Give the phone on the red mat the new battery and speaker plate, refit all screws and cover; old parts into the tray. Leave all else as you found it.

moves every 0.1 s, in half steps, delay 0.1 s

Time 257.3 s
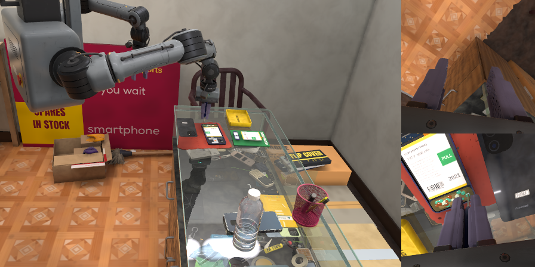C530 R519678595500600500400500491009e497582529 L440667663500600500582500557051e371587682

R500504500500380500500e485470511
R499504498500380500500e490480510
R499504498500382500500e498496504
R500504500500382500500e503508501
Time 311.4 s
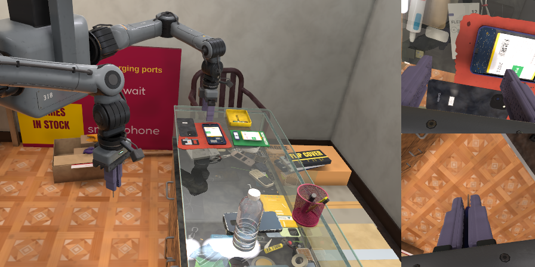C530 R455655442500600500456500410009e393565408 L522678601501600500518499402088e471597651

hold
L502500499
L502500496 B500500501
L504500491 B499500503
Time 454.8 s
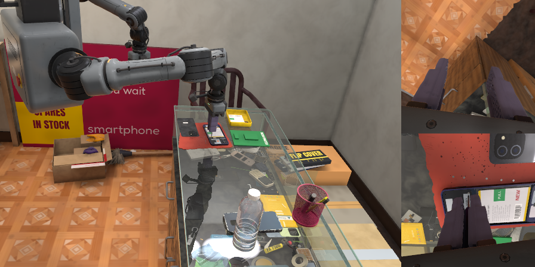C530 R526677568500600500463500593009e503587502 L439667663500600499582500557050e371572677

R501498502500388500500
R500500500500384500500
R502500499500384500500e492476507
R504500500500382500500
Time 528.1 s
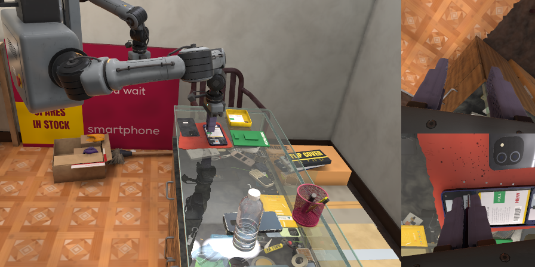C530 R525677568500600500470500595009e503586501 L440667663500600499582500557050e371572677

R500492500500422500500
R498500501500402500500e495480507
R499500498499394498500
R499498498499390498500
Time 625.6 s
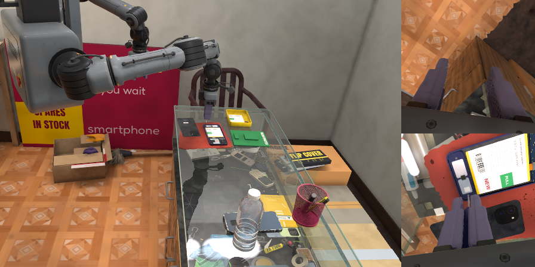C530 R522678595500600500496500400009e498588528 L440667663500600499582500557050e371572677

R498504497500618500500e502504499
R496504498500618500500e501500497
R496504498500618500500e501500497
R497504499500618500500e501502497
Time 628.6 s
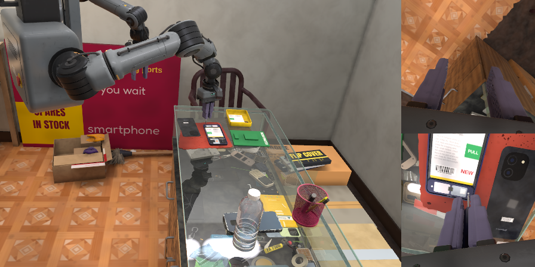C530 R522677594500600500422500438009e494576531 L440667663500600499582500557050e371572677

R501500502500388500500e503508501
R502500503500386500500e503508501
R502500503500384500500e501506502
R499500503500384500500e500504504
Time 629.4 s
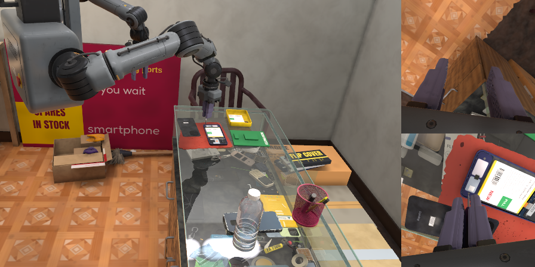C530 R522676596500600500576500435009e494577532 L440667663500600499582500557050e371572677

R497500499500382500500e502502499
R496500500500384500500e500498500
R496502500500384500500e500498500
R497502499500382500500e502502499
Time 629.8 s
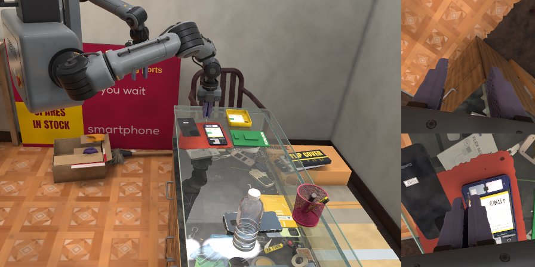C530 R521676596500600500598500519009e494577531 L440667663500600499582500557050e371572677

R499504498498386501500
R499504498498424501500
R500502500501470502500e503506498
R502504499
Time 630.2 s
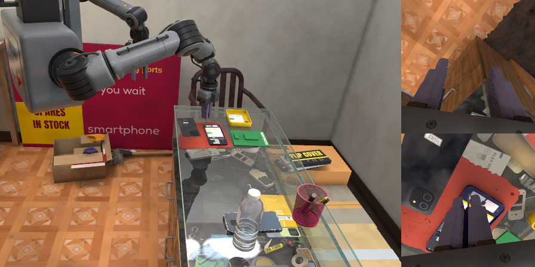C530 R520677595500600500560500580009e494576532 L440667663500600499582500557050e371572677

R502506499500502500500e507514496
R498504501499518498500
R498504501500540500500
R500506500500564500500
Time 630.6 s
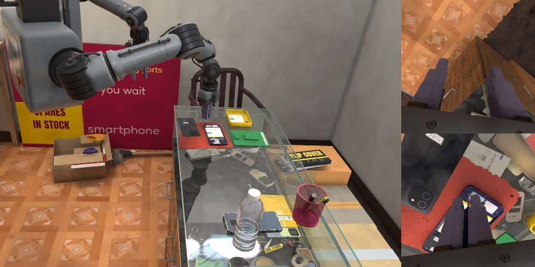C530 R521678595500600500557500582009e495579531 L440667663500600499582500557050e371572677

R502506499500584500500
R502504499500600500500
R502506499500610500500e507522496
R502506499500618500500
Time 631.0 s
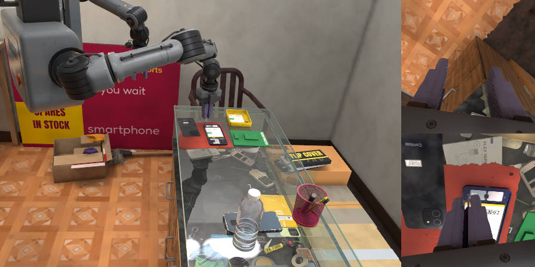C530 R521678596500600500594500533009e497583530 L440667663500600499582500557050e371572677

R502504499500620500500
R501504497500618500500e503510498
R502506496500618500500e502504499
R502506496499620498500e502506499
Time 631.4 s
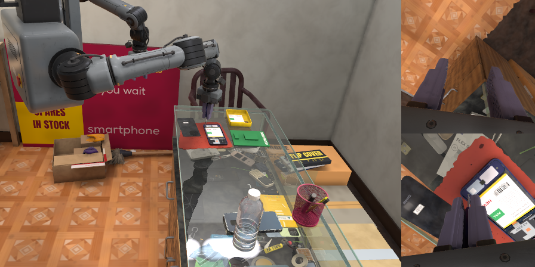C530 R522678596500600500590500457009e498587529 L440667663500600499582500557050e371572677

R501504497499620498500e501502497
R500504496500618500500e502504499
R500504496500618500500e502504499
R500504496500618500500e502504499
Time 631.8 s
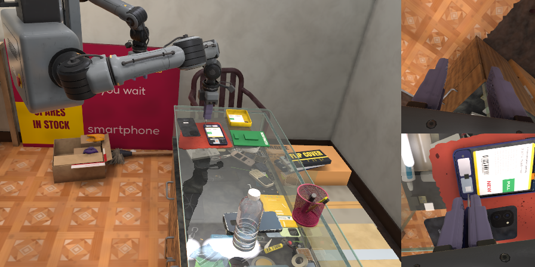C530 R522678595500600500511500401009e498587528 L440667663500600499582500557050e371572677

R498504497500620500500e502502499
R498504497500620500500e502502499
R498504497498618501500e500502500
R496504498498618501500e499498498
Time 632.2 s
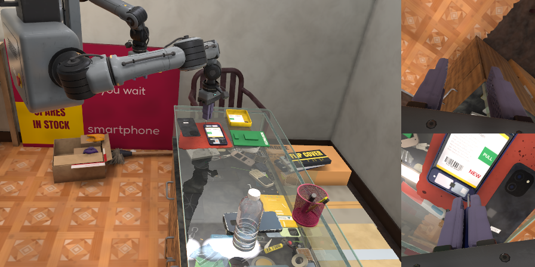C530 R522678594500600500429500430009e499588527 L440667663500600499582500557050e371572677

R496504498499618498500e500500500
R496504498500618500500e502504499
R496504498500618500500e502504499
R496504500500620500500e500500500
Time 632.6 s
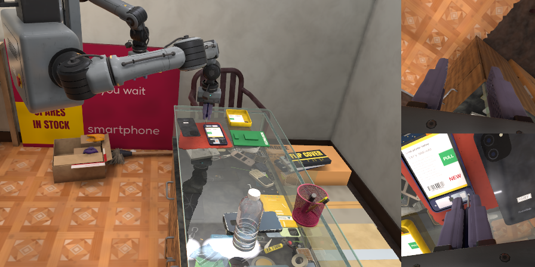C530 R521678594500600500400500500009e499588527 L440667663500600499582500557050e371572677

R496504500500618500500e499500503
R497504502500610500500
R498504501500596500500e503516501
R498504501501562502500
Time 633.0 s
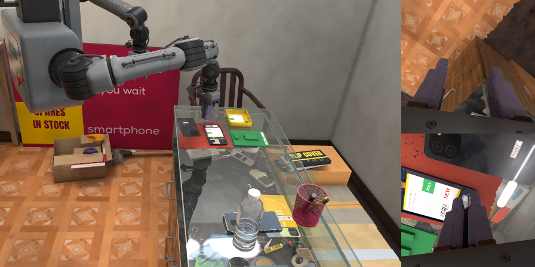C530 R521678595501600500445500583009e499588527 L440667663500600499582500557050e371572677

R500504500501526502500
hold
hold
hold
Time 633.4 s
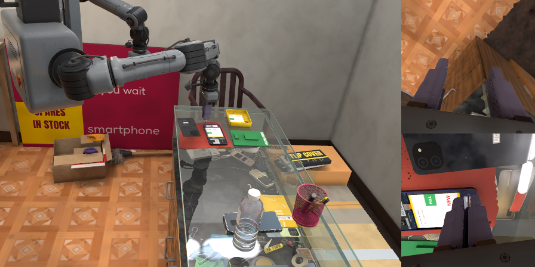C530 R521678595499600500470500595009e499590527 L440667663500600499582500557050e371572677

hold
hold
R500498500
R500492500500492500500e495478503
R500492500500450500500e491466505
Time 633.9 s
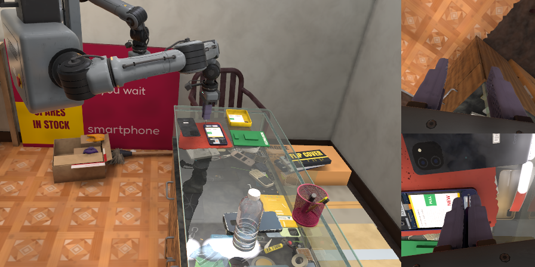C530 R521678595500600500470500595009e499590527 L440667663500600499582500557050e371572677

R501496497500406500500e491468505
R501500497500388500500
R502500499500384500500
R503500498500382500500
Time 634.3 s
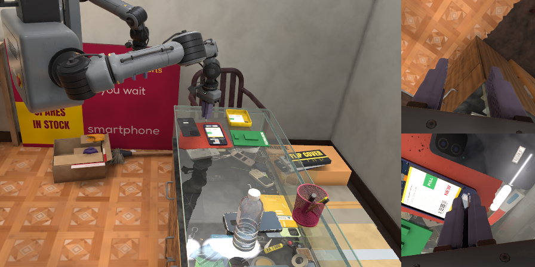C530 R521677594499600500422500562009e497583528 L440667663500600499582500557050e371572677

R503498498500382500500
R503498501500384500500
R503500501500384500500
R504500502500386500500
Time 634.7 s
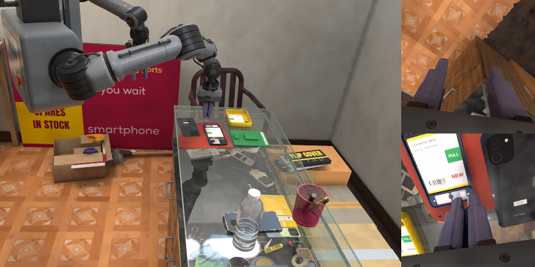C530 R521676594499600500403499477009e495578530 L440667663500600499582500557050e371572677

R501500502500388500500e494492506
R501500502502390499500e503506498
R501502502500390500500e503508498
R502500503500388500500e501504502
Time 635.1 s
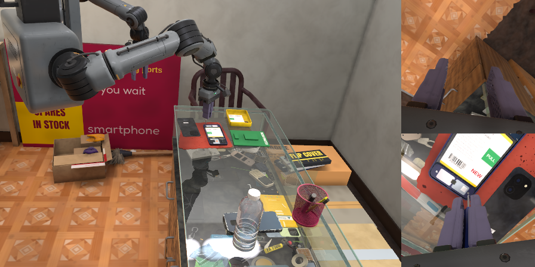C530 R522677595500600500455500411009e494577531 L440667663500600499582500557050e371572677

R500498504500384500500e501504502
R499500503500382500500e503506501
R499502503500384500500e501504502
R498500504500384500500e498498501
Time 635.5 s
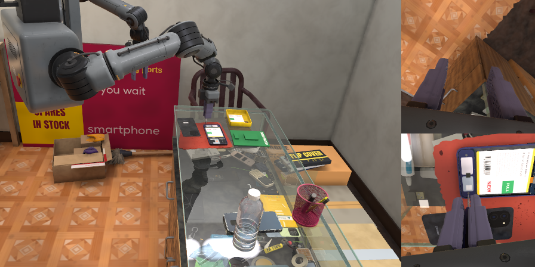C530 R522676595500600500541500409009e494578531 L440667663500600499582500557050e371572677

R497500502500382500500e500500500
R497500499500382500500e502502499
R497500499500384500500e502502499
R496500500500384500500e502502499
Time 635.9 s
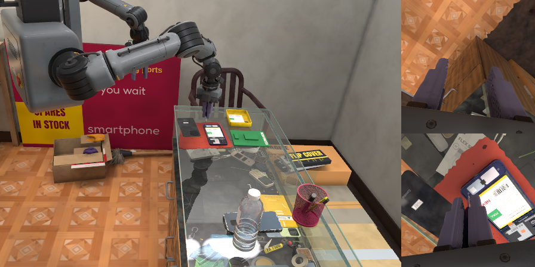C530 R521677596500600500597500475009e494578531 L440667663500600499582500557050e371572677

R497502499500382500500e500500500
R499504498498382501500e500502500
R497502499498386501500
R497502499501424502500
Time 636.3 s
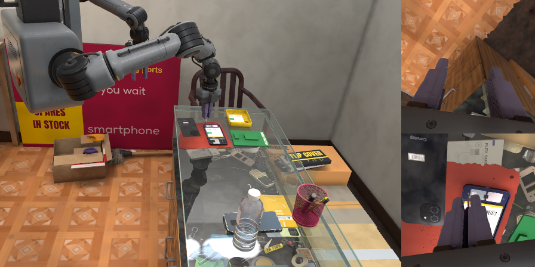C530 R521677595500600500580500560009e494578531 L440667663500600499582500557050e371572677

R500504500500472500500e501502497
R502504499
R500504500e505512497
R500504500500518500500
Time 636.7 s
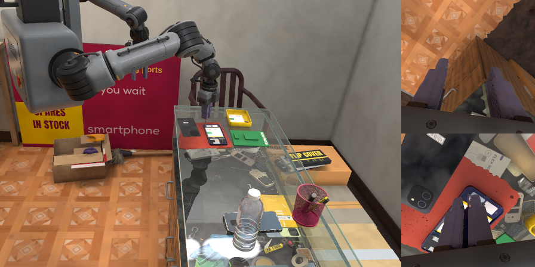C530 R521678595500600500555500583009e494577531 L440667663500600499582500557050e371572677

R500504500501540502500
R500504500500564500500
R500506500500582500500
R503504501500600500500
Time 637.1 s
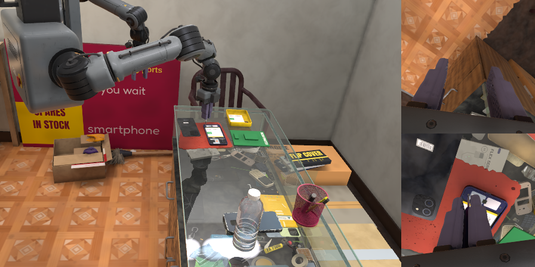C530 R521678596500600500576500565009e496581530 L440667663500600499582500557050e371572677

R502504499500612500500e509524495
R502504499500618500500
R502506499500620500500
R503504498500618500500e503512498
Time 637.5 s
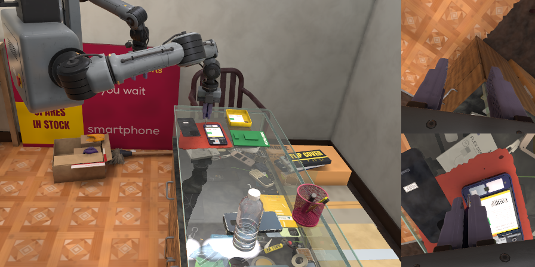C530 R521678596500600500599500489009e497586529 L440667663500600499582500557050e371572677

R502504496500618500500e501498497
R502504496499620498500e501500497
R500504496499620498500e501500497
R500504496500618500500
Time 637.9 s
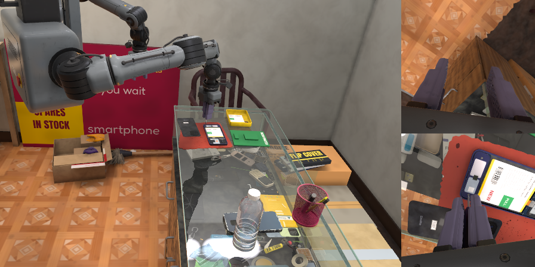C530 R522678595500600500553500415009e498587529 L440667663500600499582500557050e371572677

R500504496500618500500e502504499
R500504496498618501500e500500500
R498504497498618501500e500500500
R498504497500620500500e501500497
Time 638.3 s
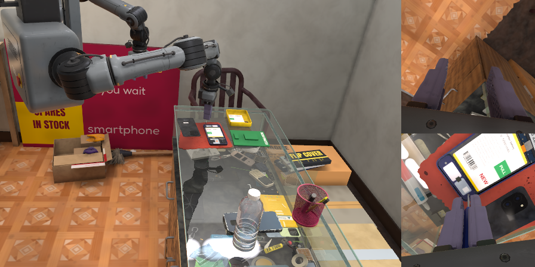C530 R522678595500600500467500405009e498588528 L440667663500600499582500557050e371572677

R498504497500620500500e502506496
R496504498500618500500e501500497
R496504498500618500500e500498500
R496504498500620500500e502504499
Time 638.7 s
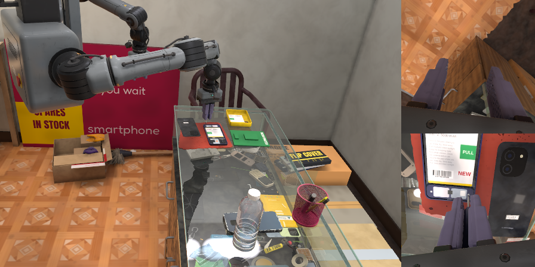C530 R522678594500600500406500467009e499587527 L440667663500600499582500557050e371572677

R497504499500620500500e501504502
R497504499498618501500e499502503
R496504500500618500500e499500503
R497504502500610500500
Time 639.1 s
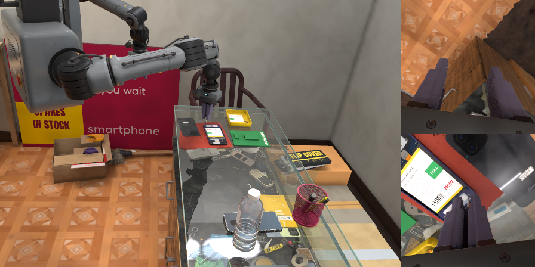C530 R521678594500600500415500553009e499588527 L440667663500600499582500557050e371572677

R498504501500596500500
R498504501500564500500e502510499
hold
hold
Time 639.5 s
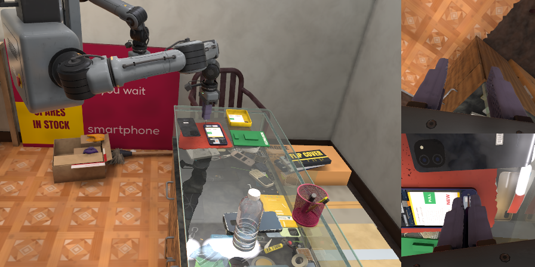C530 R521678595500600500468500595009e499590527 L440667663500600499582500557050e371572677

R499504498501502502500
hold
hold
hold
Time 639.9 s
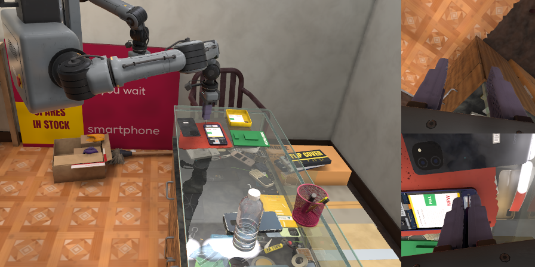C530 R521678595500600500470500595009e499590527 L440667663500600499582500557050e371572677

hold
hold
hold
R498498501
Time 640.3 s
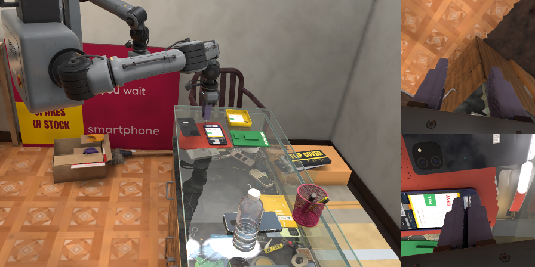C530 R521678595500600500470499595009e499590527 L440667663500600499582500557050e371572677

R498492501500492500500e494478506
R500492500500450500500e491466505
R502496496500406500500e491470505
R502500496500388500500
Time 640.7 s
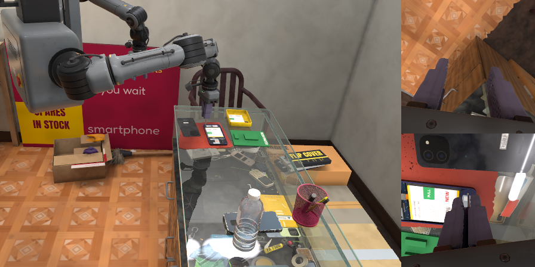C530 R520677595500600500455500589009e498586528 L440667663500600499582500557050e371572677

R501500497500384500500
R502498499500382500500
R504500500500382500500
R504500500500384500500
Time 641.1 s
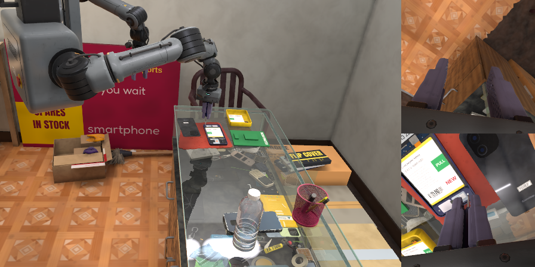C530 R521676594499600500401499510009e496581529 L440667663500600499582500557050e371572677

R503500501500384500500
R503498501500386500500e492484507
R503500501500388500500
R502500503502388499500e499500503
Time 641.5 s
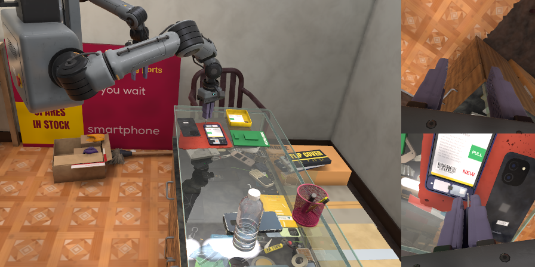C530 R522677594499600499422499438009e494577531 L439667663500600499582500557050e371572677

R500500504502388499500e503508498
R501500502500388500500e503508501
R499498503500384500500e502506503
R499500503500382500500e503506501
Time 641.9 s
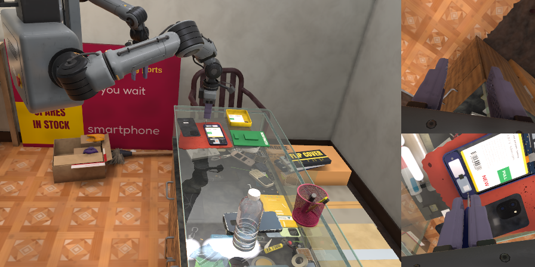C530 R522676595500600500508500400009e494577531 L440667663500600499582500557050e371572677

R499502503500384500500e499502503
R498502501500384500500e499500503
R497500502500382500500e500500500
R498500501500382500500e502504499
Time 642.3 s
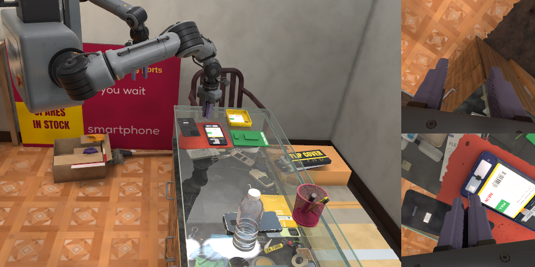C530 R522677595500600500583500444009e494577531 L439667663500600499582500557050e371572677

R497500499500384500500e503506498
R497500499500384500500e502502499
R497502499500382500500e498496501
R497502499500382500500e498496501
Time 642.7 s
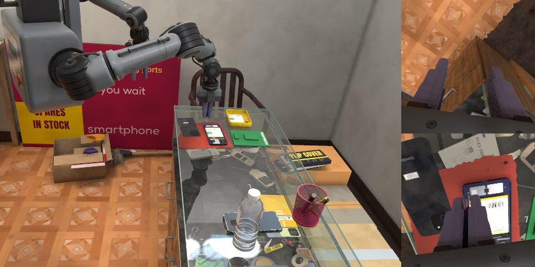C530 R521677595500600500595500530009e495578531 L440667663500600499582500557050e371572677

R497502499500386500500
R499502498498424501500e497494502
R500504500498472501500
R500506500
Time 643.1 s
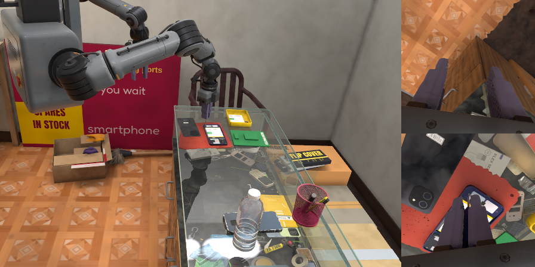C530 R520677595500600500556500583009e494576531 L440667663500600499582500557050e371572677

R500504500e506512494
R500504500502518499500
R500504500500540500500
R500504500500564500500
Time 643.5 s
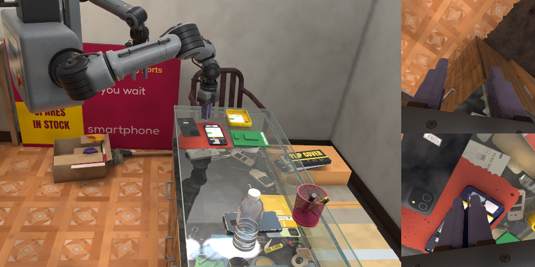C530 R521678595500600500560500580009e495579531 L440667663500600499582500557050e371572677

R500504500500582500500
R502504499500598500500
R502504499500612500500e509524495
R502504499500618500500
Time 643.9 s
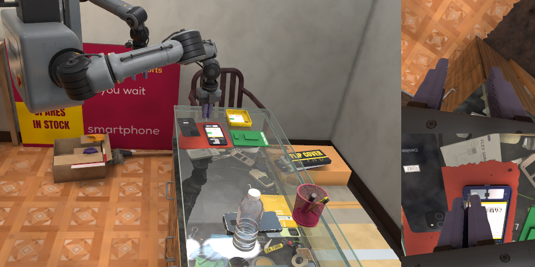C530 R521678596500600500597500523009e497583530 L440667663500600499582500557050e371572677

R503504498500620500500
R503504498500620500500e504512495
R502504496500620500500e502506496
R502504496500620500500e501500497
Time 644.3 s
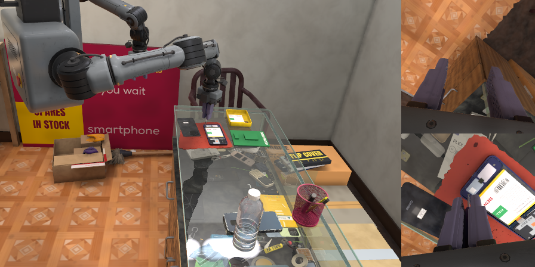C530 R522678596500600500585500447009e498587529 L440667663500600499582500557050e371572677

R500504496500620500500e500498500
R500504496499618498500e502504499
R500504496499618498500e502506499
R500504496498620501500e500502500
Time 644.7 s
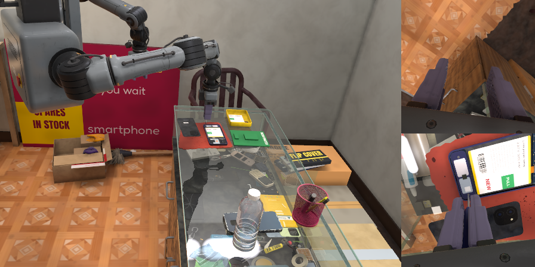C530 R522678595500600500500500400009e498587528 L440667663500600499582500557050e371572677

R500504496500618500500e500498500
R498504497500618500500e501498497
R498504497500618500500
R496504498500618500500e502504499
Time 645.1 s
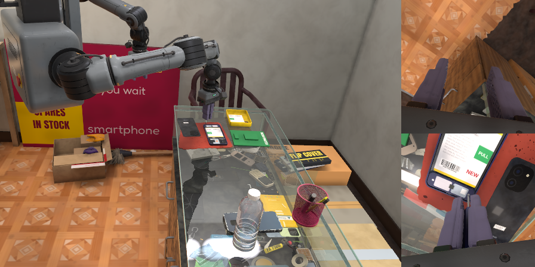C530 R522678594500600500422500438009e498587528 L440667663500600499582500557050e371572677

R496504498500620500500e500498500
R496504498498620501500e500502500
R496504498500618500500e500500500
R496504500500618500500e500500500
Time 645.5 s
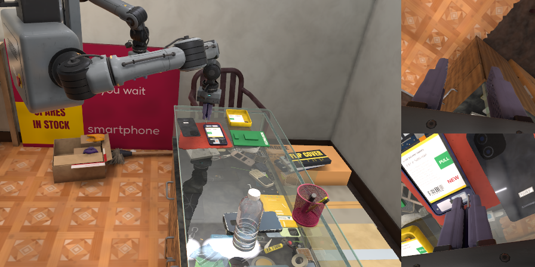C530 R521678594500600500401500512009e499588527 L440667663500600499582500557050e371572677

R496504500500618500500e499500503
R497504502500610500500
R498504501500596500500e503514501
R498504501501562502500
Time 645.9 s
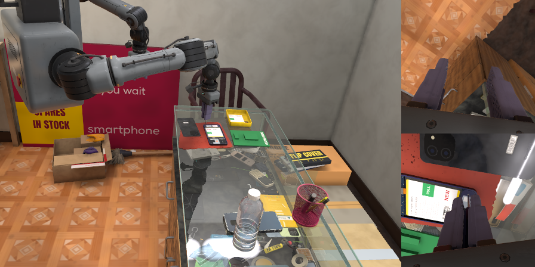C530 R521678595500600500445500584009e499588527 L440667663500600499582500557050e371572677

R500504500500524500500
R499504498
hold
hold
